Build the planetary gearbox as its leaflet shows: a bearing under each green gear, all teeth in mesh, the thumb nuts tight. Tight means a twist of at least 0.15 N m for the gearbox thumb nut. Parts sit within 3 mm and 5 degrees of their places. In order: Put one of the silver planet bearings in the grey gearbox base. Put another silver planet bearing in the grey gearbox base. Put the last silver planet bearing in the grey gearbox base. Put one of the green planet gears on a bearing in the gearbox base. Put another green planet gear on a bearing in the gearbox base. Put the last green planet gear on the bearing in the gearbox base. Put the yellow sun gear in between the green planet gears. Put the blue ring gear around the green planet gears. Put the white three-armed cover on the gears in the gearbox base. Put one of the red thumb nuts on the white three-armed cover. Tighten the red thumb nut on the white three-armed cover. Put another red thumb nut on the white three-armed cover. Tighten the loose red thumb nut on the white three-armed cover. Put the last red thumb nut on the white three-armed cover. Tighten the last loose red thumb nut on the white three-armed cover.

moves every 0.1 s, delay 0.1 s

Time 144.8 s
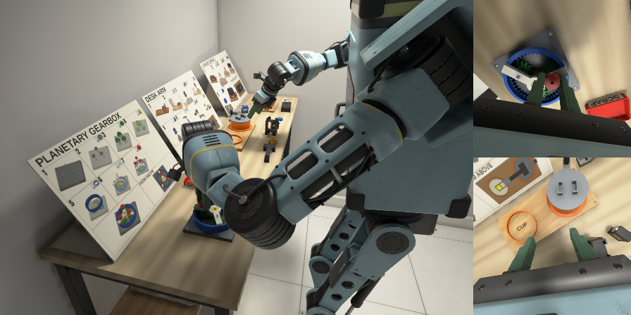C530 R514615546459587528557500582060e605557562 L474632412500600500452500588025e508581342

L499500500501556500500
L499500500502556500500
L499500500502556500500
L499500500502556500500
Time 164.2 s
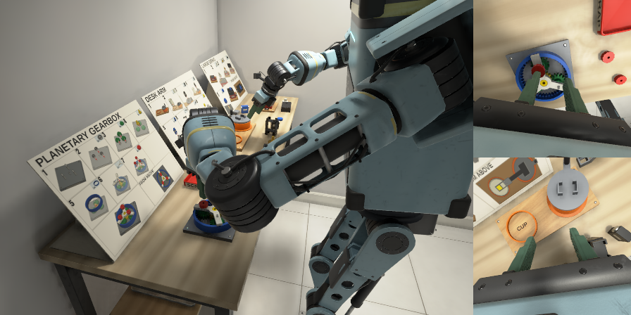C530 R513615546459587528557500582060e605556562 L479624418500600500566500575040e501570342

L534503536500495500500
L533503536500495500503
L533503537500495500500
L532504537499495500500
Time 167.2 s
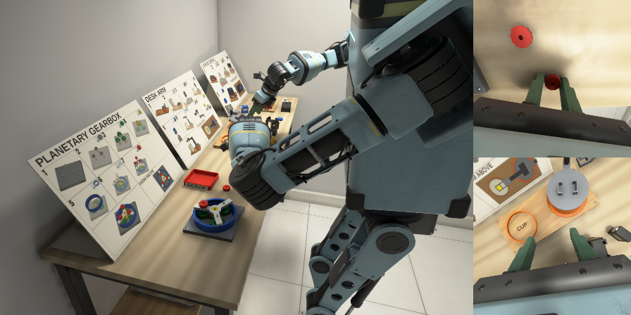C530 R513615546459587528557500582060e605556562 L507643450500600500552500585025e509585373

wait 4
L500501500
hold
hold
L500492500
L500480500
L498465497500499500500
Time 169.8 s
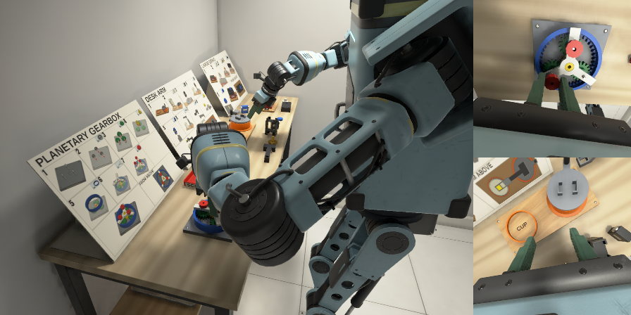C530 R513615546459587528557500582060e605556562 L484628401500600500541500591025e508572327

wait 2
L500501501
L500502501
L500503500
L500503500501500500500
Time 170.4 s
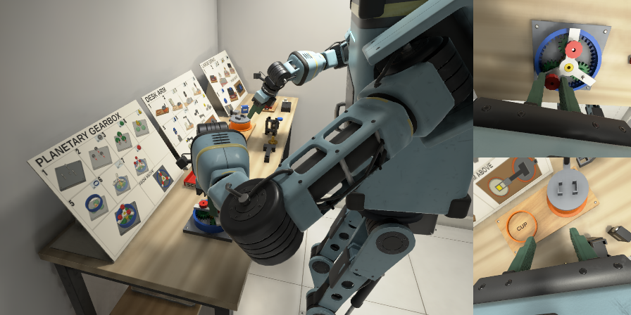C530 R513615546459587528557500582060e605556562 L484628401500600500541500591025e508572328

L500504500
L500504500
L500504500
L500504500
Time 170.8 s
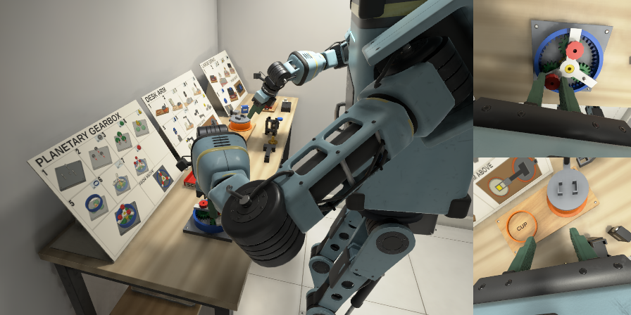C530 R513615546459587528557500582060e605557562 L484630401500600501541499591025e508573327

L500504500
L500504500
hold
hold
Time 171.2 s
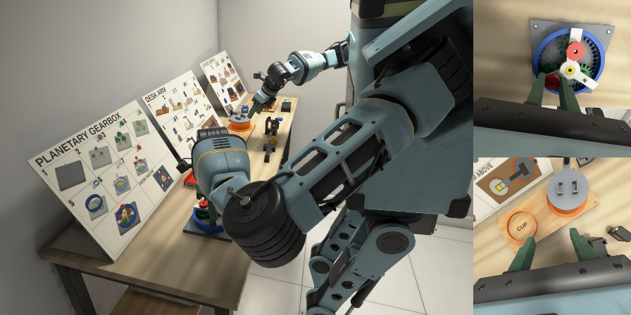C530 R513615546459587528557500582060e605557562 L484632401500600501541499591025e508573327

hold
L499500500500509500500
L499500500500520500500
L499500500500533501500
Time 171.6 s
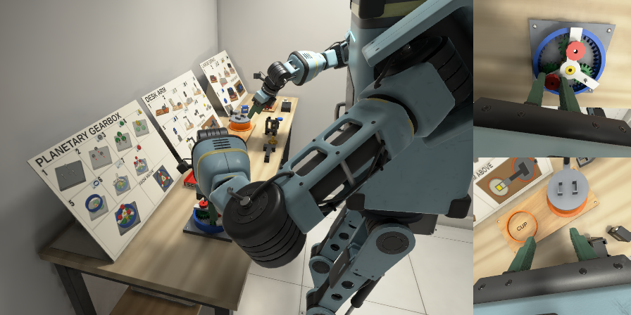C530 R514615546459587528557500582060e605557562 L484632401500600501546499589025e508573327

L499500500501544500500
L499500500501550500500
L499500500501552500500
L499500500501552500500
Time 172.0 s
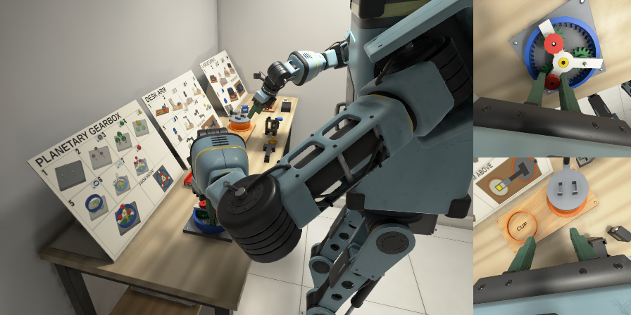C530 R514615546459587528557500582060e605556562 L484632401500600500588500548025e506569327

L499500500501552500500
L499500500501551500500
L499500500501551500500
L499500500501552500500
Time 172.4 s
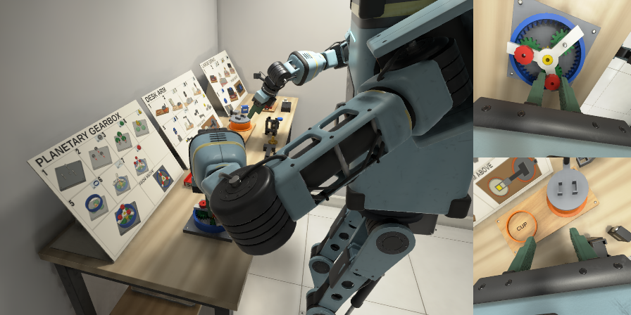C530 R514615546459587528557500582060e605557562 L484632401500600500596500473025e504565327

L499500500501552500500
L499500500501551500500
L499500500501551500500
L499500500501552500500
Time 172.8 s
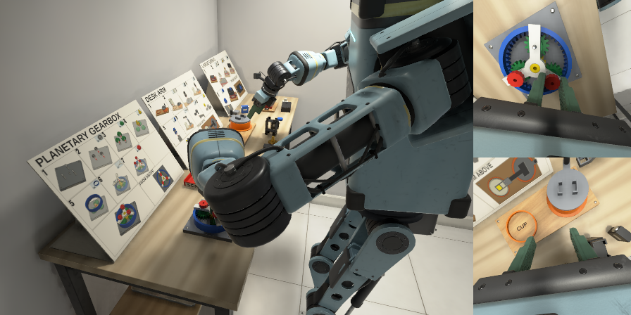C530 R514615546459587528557500582060e605557562 L484632401500600500551500414025e502562327

L499500501501552500500
L499499501501552500500
L499499501501552500500
L499499501501551500500
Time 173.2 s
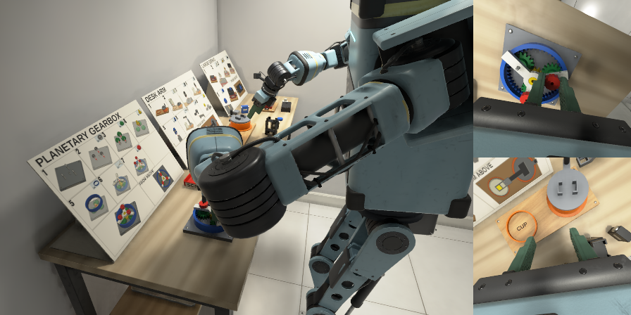C530 R514615546459587528557500582060e605557562 L484632401500600500477500403025e500558328

L499499501501550500500
L499499501501541500500
L499499501501530500500
L499499501501516500500
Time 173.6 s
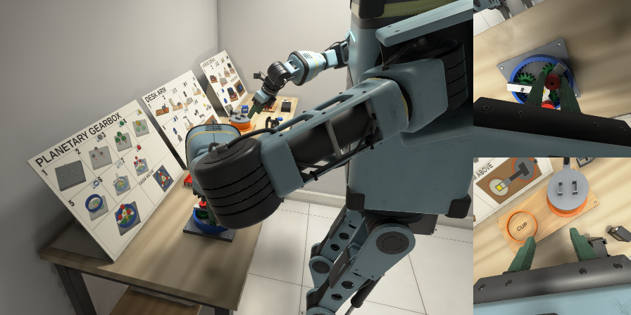C530 R513615546459587528557500582060e605557562 L484632401500600500420500440025e499555328

L499499501501506500500
hold
hold
L499499501501490500515e499498500
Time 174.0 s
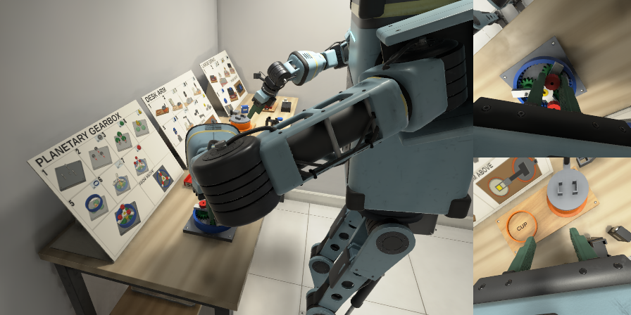C530 R513615546459587528557500582060e605556562 L484632401500600500412500453025e498555328

L499499501501479500510
L500500500500464500500
L501501500500452500500
L500500500500446500500
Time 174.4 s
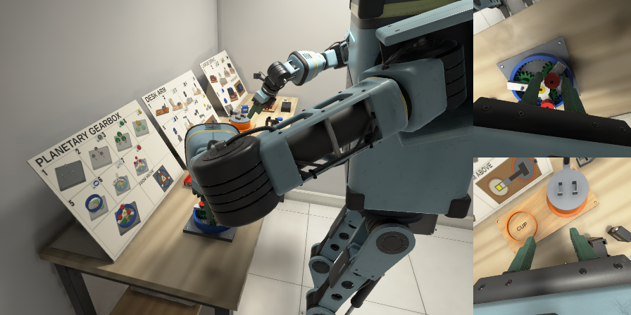C530 R513615546459587528557500582060e605557562 L484632402499600500430500429035e499555328

L500500500499444499500
L500500500499443499500
L500500500500444500500
L500500499499444501500
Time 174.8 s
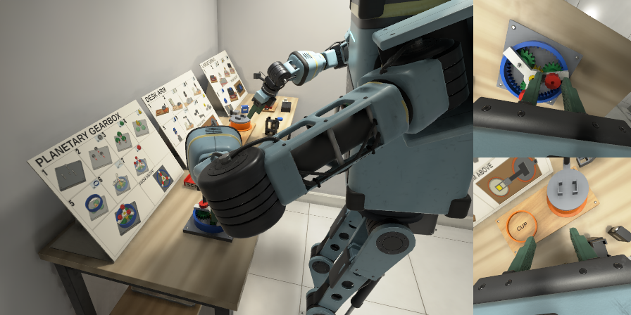C530 R513615546459587528557500582060e605557562 L484632402500600500504500400035e500559328

L500500500499444500500
L500501501500444500500
L500501500500444500500
L500500500499444500500
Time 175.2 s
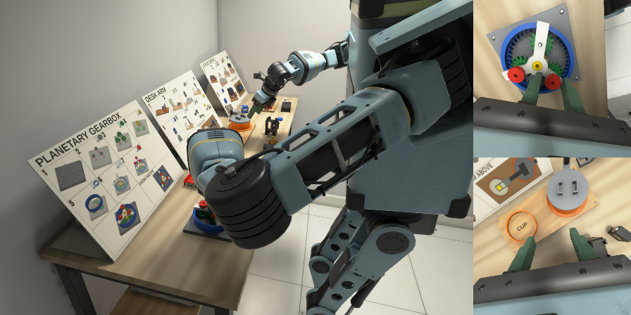C530 R513615546459587528557500582060e605557562 L484632402500600501576500435035e503564327

L500500500499444500500
L500500500499444500500
L500500500499444500500
L500500500499444500500
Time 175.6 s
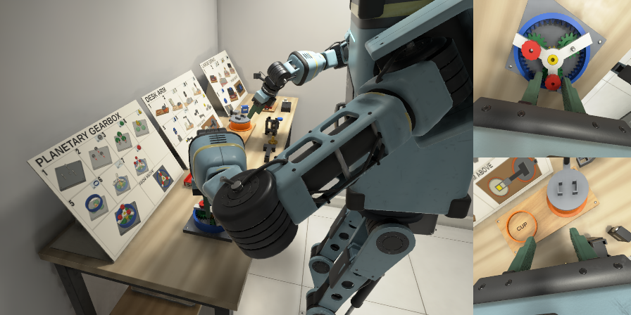C530 R513615546459587528557500582060e605557562 L484632401500600500599500513035e505568327

L501500500499444501500
L501500500499444501500
L500500500500444500500
L500500500499444500500
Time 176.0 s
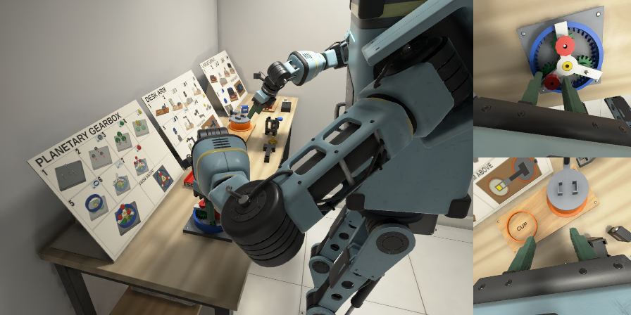C530 R513615546459587528557500582060e605557562 L484632402500600500557500582035e508573328

L500501500499444500500
L500501500499444500500
L500500500499444500500
L500500500499444500500
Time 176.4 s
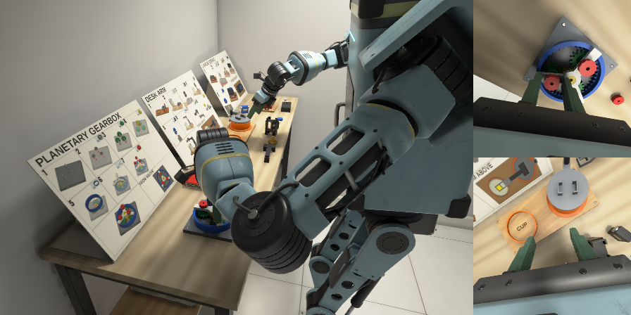C530 R513615546459587528557500582060e605557562 L484632401500600501478500597035e512579329

L500500500499444500500
L500500500499444500500e509512505
L500500500499446501500
L500500500499457500500
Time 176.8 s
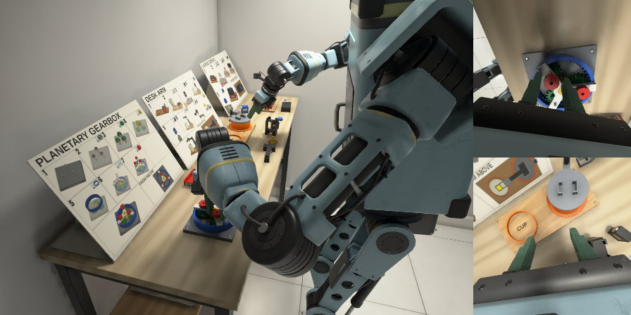C530 R513615546459587528557500582060e605556562 L484632401500600500413500549035e516585331

L500501500500471500478
L500500500500492500500
L500500501500513500500
L499500501500535500500
